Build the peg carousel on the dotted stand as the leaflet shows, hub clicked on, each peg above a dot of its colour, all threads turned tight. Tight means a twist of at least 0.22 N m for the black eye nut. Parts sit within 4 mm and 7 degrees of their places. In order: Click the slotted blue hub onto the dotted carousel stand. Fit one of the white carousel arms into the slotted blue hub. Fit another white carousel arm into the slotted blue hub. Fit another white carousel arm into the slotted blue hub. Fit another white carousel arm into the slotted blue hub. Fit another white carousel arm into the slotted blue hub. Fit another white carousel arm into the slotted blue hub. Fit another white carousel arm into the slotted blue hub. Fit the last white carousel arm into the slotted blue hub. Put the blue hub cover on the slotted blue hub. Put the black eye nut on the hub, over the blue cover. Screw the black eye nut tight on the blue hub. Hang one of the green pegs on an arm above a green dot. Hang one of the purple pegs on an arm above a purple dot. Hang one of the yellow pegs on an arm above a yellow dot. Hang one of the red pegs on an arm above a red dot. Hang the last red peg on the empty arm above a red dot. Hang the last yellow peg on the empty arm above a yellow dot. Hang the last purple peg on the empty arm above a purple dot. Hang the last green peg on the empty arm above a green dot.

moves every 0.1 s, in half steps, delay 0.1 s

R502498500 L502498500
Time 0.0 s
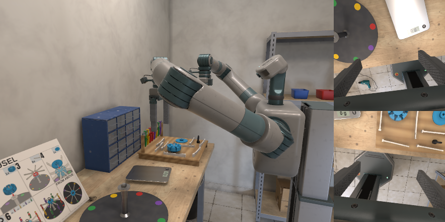C511 R552558573500600500535500594128e597508643 L492565495500600500535500594128e509513413

R502496500 L502496500
R502488500e496492501 L502486500e498490502
R502476500e496478501 L504474499e498478502
R504460499e496464501 L504460499e498462502
R504448499e498454500 L504450499e498454502
R504438499e498448498 L504438499e499448504
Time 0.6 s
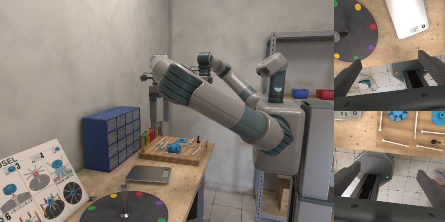C511 R552555573500600500535500594128e597505643 L492562495500600500535500594128e509510413

R502436500e498446498 L502436500e499446506
R502440500e496448499 L502438500e499446504
R502444500e496448499 L502444500e497448505
R502446500e496448501 L502444500e496448503
R504440499e498446498 L502440500e497446505
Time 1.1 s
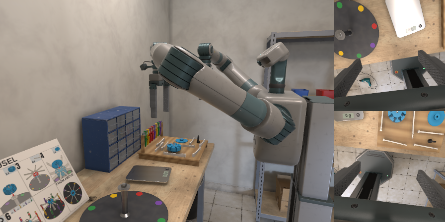C511 R552544573500600500535500594128e597493643 L492551495500600500535500594128e510498414

R504442499e498448500 L502442500e498446502
R504442499e498448498 L504444499e498448502
R504448499e496450501 L504448499e498450502
R502446500e496450501 L502446500e496450503
R502446498e496448501 L502446500e496448503
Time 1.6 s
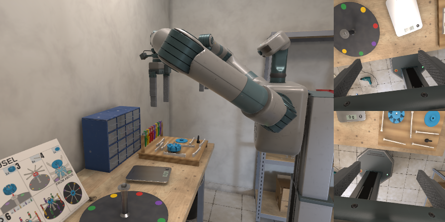C511 R552531573500600500535500594128e597482643 L492538495500600500535500594128e510487414

R502446498e496448501 L502444500e496448503
R502444500e496448501 L504444499e498446502
R504444499e496448501 L504444499e498446502
R504442499e498448500 L504442499e498446502
R504444499e498448500 L502444500e497448505
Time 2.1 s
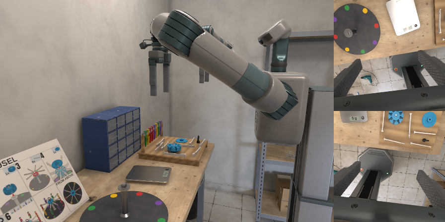C511 R552520573500600500535500594128e597470643 L492527495500600500535500594128e510476414

R502446500e496450501 L502446500e496450503
R502452500e496452501 L502452500e496452503
R502462500e494458503 L502462500e496458501
R504476499e496472503 L504476499e496472501
hold
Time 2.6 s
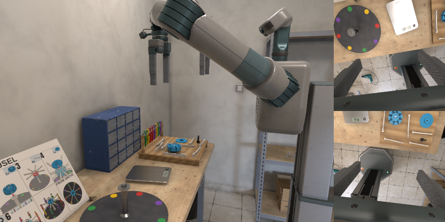C511 R552509573500600500535500594128e597460643 L492516495500600500535500594128e510465413

L504494499
hold
hold
B502497497
B509489486
B518478472
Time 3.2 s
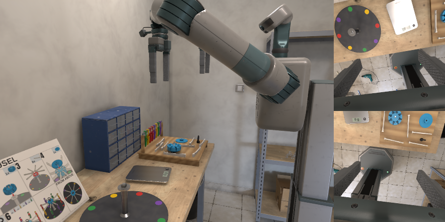C511 R552508574500600500536500593128e598458644 L492515496500600500535500593128e509463414

B526467459
L499500523 B532459450
B535454443
B535452442
B533455445
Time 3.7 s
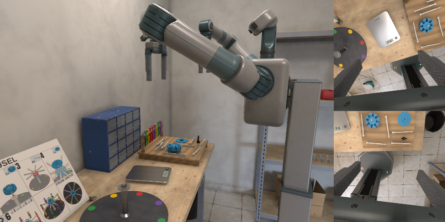C511 R558509609501600499550500587128e615458670 L486516541501600500550500587128e491463458

B529462453
B522472464
B513483477
hold
hold
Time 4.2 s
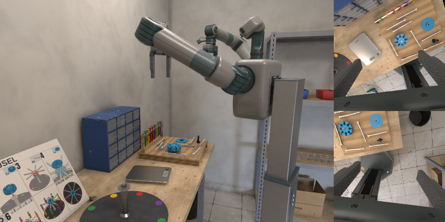C511 R571508642500600499563501578128e635457692 L490515586500600499562501578128e481463500

hold
hold
hold
hold
hold
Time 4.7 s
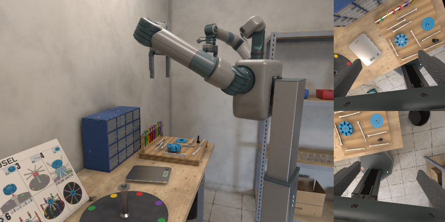C511 R570508639500600500563500578128e636458692 L489515584500600500563500578128e481463501

hold
hold
hold
hold
hold
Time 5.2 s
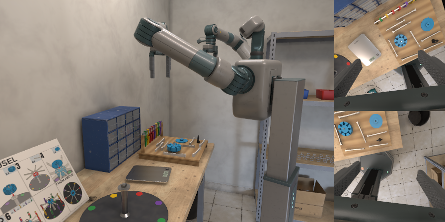C511 R571508640500600500563500578128e636458692 L490515585500600500563500578128e481463501

hold
E504503
E523518
E548539
E567554
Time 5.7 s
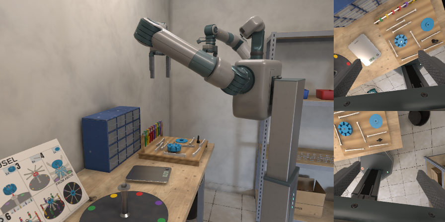C511 R571508641500600500563500578128e636458692 L489515585500600500563500578128e481463502

E564552
E543535
hold
hold
hold
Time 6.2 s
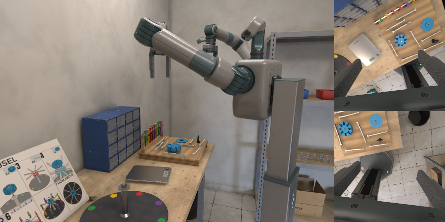C511 R571508640500600500563500578128e636458692 L489515585500600500563500578128e481463501

hold
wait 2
R538498519 L506518501500504500484
R573498539 L513540502500508500500
R601498556e604540531 L520574506500514500500
R610498562e613542527 L529600511500520500500
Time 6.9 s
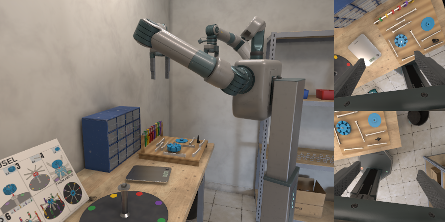C511 R575508643500600500563500578128e641459694 L490518585500600500564500577112e480464502

R612500562e614548523 L531620510500524500500
R610500560e611552517 L531630510500526500500
R608500561e610556511 L530634508500528500500
R606498561e607558508 L530636508500528500500
R608498561e604562502 L533634510502528500500
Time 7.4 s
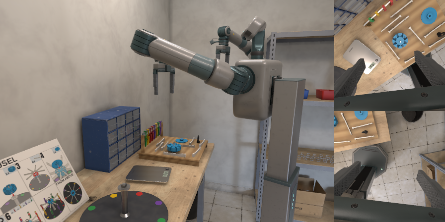C511 R597508656499600499563501578128e665470699 L495542587500600499576500565112e475475505

R602498555e595560498 L533634510502526500500
R577498538 L533634510502526500500
R543498520 L530634508502526500500e484570542
L528636509500526500500
R500498498 L528636509500526500500
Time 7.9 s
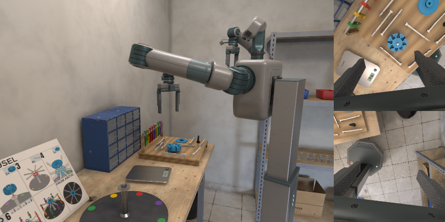C511 R615508666499600499563501578128e683480698 L502570590500600499587500549112e470489512

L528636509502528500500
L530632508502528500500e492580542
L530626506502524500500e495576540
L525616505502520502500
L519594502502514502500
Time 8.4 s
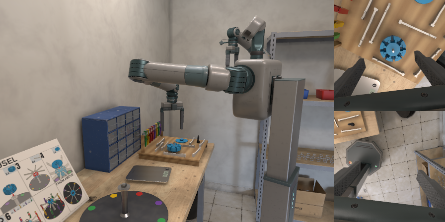C511 R615508667500600500563500578128e683480698 L507599592500600499595500532112e468505522

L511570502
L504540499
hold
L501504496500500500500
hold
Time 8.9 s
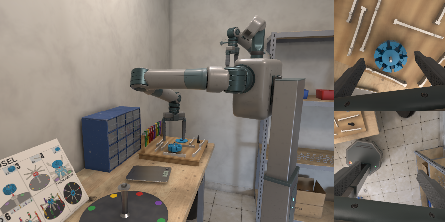C511 R615508667500600500563500578128e684480698 L510613593500600500597500526112e469514526

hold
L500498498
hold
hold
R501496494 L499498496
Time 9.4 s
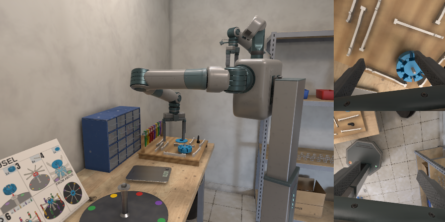C511 R615508667500600500563500578128e684480698 L510613593500600500597500526112e469514526

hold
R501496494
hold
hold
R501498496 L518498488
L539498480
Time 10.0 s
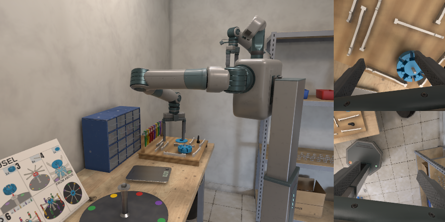C511 R615508666500600500563500578128e683480698 L510613593500600500597500526112e469514526

L567498467
L582498460e501508516
L578498460e504508522
L563498467e504506522
L539498480
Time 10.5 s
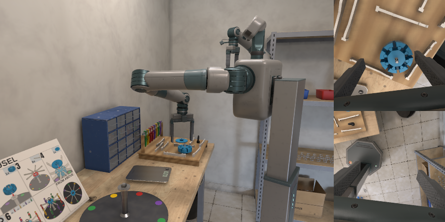C511 R616508666500600500563500578128e683480698 L523613587499600500597501526112e469516528

hold
hold
hold
hold
hold
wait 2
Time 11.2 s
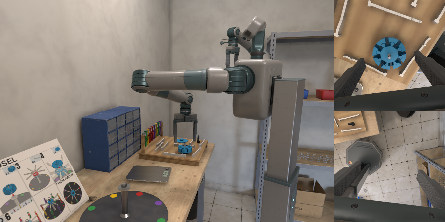C511 R615508666500600500563500578128e683480698 L526613585500600500597500526112e469516530

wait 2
L501520496
L501542496
L501560496
L502560498
L502550498
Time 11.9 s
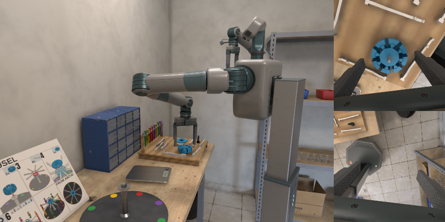C511 R616508666500600500563500578128e683480698 L527620585500600499597500526112e470520530

L502534498
hold
L500506498
hold
hold
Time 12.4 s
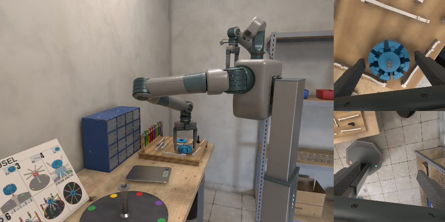C511 R616508666500600500563500578128e683480698 L527626585500600500597500526112e470526531

hold
L502500498500500500460
L502500498500500500460
L502498498500500500460
L501498496502500500490
L499488494502500500490
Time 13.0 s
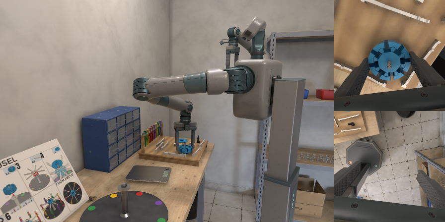C511 R615508666500600500563500578128e683480698 L527626585500600500597500526087e470526531

L492470491500502500490
L476454480500504500500
L454450462500506500500e486444438
L431452440500510500500
L416458423500512500500
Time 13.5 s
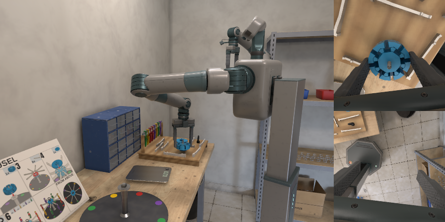C511 R616508667500600500563500578128e683480698 L522619582500600500597500523087e469521526

L407464408500516500500
L407466398500516500500
L412468391500516500500e516462340
L419468385500516500500
L426468382498516500500
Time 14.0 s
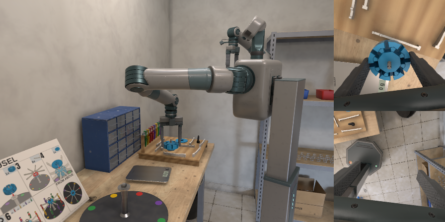C511 R615508666500600500563500578128e683480698 L503612562500600501599499512087e468511495

L433468377498516500500e551498333
L441468373498516502500e564514335
L446468370498516502500e576520334
L450468367498516502500e586516345
L454468366498516500500
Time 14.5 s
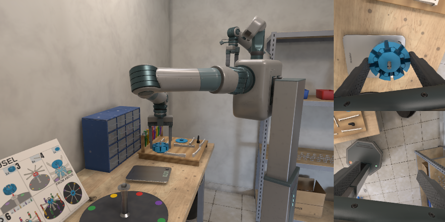C511 R615508666500600500563500578128e683480698 L490606539500600501600500502087e480511459

L456468366498516500500
L456468368498516500500
L456468368498516500500
L454468368498516500500
L454468368500516500500e602538419
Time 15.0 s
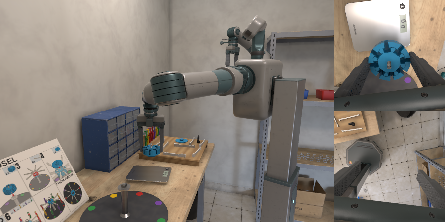C511 R615508666500600500563500578128e683480698 L479599509500600500599500489087e501516430

L454468366498516502500e597542432
L454468366498516502500e589540444
L454468366498516502500e577530456
L455470372498516500500e563524467
L458474380498516500500e550518476
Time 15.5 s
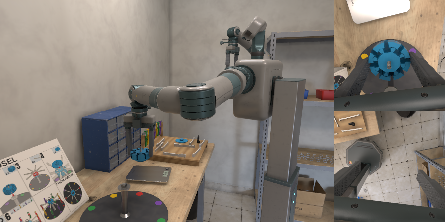C511 R615508666500600500563500578128e683480698 L470593481500600501597500477087e522524416

L464486401498512500500e537514483
L473500426498510502500
L483508452
L493508475
L498502490
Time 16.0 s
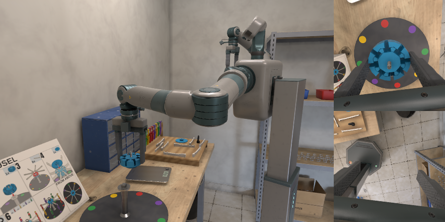C511 R615508666500600500563500578128e683480698 L463592464500600501595500469087e530527412

hold
hold
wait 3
L503496504
hold
L505496503
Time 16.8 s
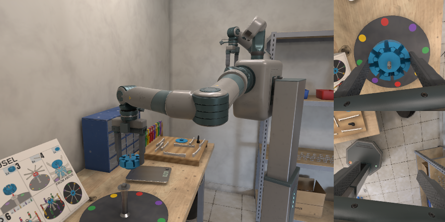C511 R615508666500600500563500578128e683480698 L463592463500600500595500469087e531527412

hold
hold
hold
L497500482500498500500
L491506463
L484512440500494500500
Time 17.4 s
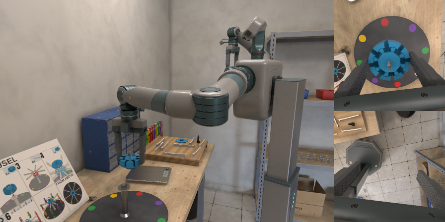C511 R615508666500600500563500578128e683480698 L463592464500600500595500469087e531527412

L482518428500494500500e515510495
L483526432498494500500
L487532445498494500500
L493532467
L497528482
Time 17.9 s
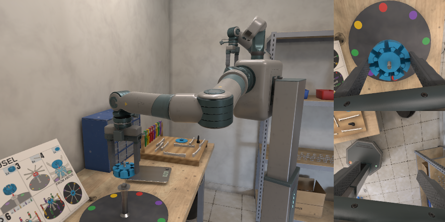C511 R615508666500600500563500578128e683480698 L459596452500600500596500473087e534528410

L500516492
hold
hold
hold
hold
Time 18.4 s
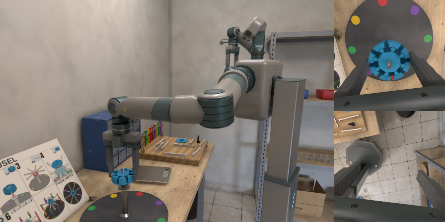C511 R615508666500600500563500578128e683480698 L458601448500600500597500474087e534528410

hold
L502502502
L502506502
L502510500
L502510500
L504510499
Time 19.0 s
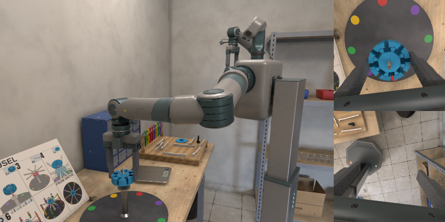C511 R615508666500600500563500578128e683480698 L458602448500600500597500474087e534528410

L502496500
hold
hold
hold
hold
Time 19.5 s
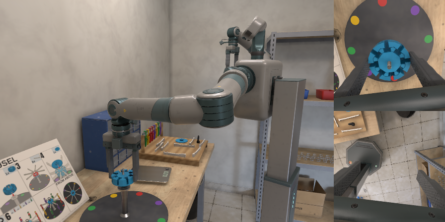C511 R615508666500600500563500578128e683480698 L458603448501600500597499474087e534528410

hold
L504496499500456502500
L504494499500412500500e502504500
L504494499500380500500
L502496500500376500500e498512502
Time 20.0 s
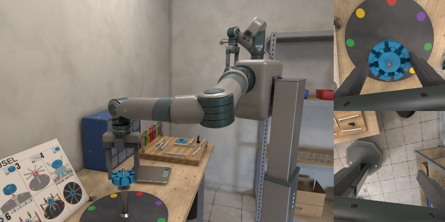C511 R615508666500600500563500578128e683480698 L459602448500600500600500503087e534528410

L502496500500410500500
hold
hold
hold
L504498499500498500500
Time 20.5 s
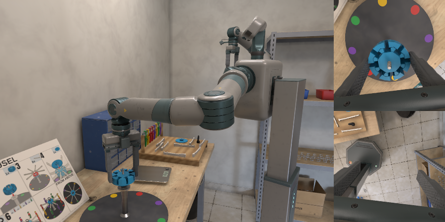C511 R615508666500600500563500578128e683480698 L458602448500600500587500549087e534529410

hold
hold
hold
L502500502
L502504502
L502506502
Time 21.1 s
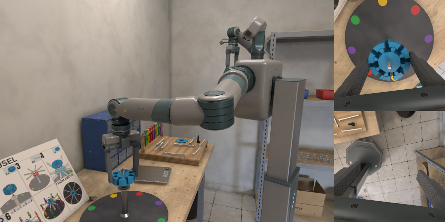C511 R615508666500600500563500578128e683480698 L458602448500600500587500550087e534529410

L502508500
L502508500
L504510499
L504510499
L504510499
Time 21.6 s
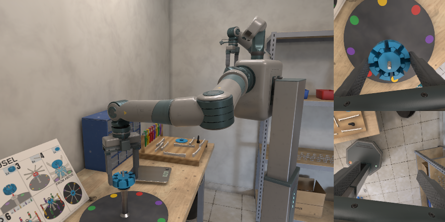C511 R615508666500600500563500578128e683480698 L458605448500600500587500550087e534529410

L502510500
L502512500
L502516500
L502520500
L502522500
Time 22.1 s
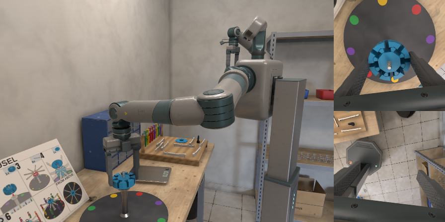C511 R616508666500600500563500578128e683480698 L459605448500600499587501550087e534529411

L500500498500500500500
hold
hold
hold
hold
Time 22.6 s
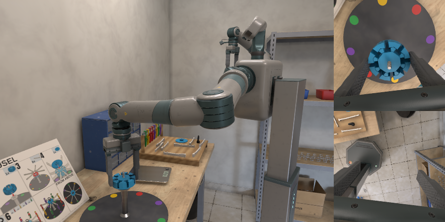C511 R615508666500600500563500578128e683480698 L459606448500600500587500550087e534529410

hold
L502498500
hold
hold
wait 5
L502498500500500500517
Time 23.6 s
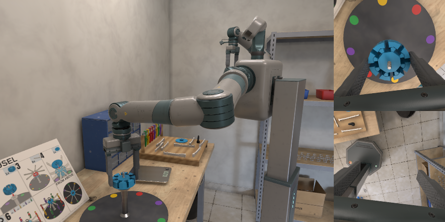C511 R615508666500600500563500578128e683480698 L459606448500600500587500550087e534528410

hold
hold
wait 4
L504488499
L504474499502500500500
L504450499
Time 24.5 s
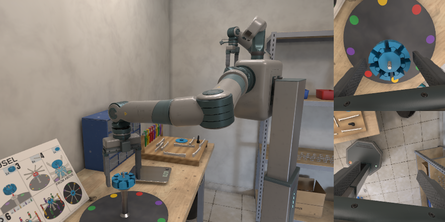C511 R615508666500600500563500578128e683480698 L459605448500600499587500550104e534528410

L502430500
L502438498
L504460499e500500500
L504484499e496506503
hold
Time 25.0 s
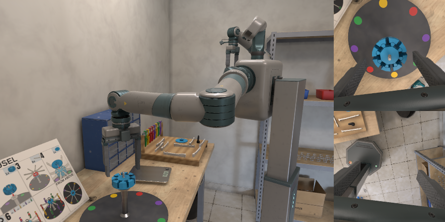C511 R615508666500600500563500578128e683480698 L459595448500600500587500550104e535527410

hold
L502498500
L502490502500500500460
L505474505500500500460
L509462515500502500460
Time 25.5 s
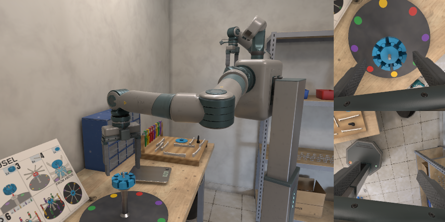C511 R615508666500600500563500578128e683480698 L459594448500600500587500550102e535528410

L518464531500506500460
L531474553500512500468
L545494583500516500500e489498504
L557508605500522500500e483502507
L564518618500524500500e474498511
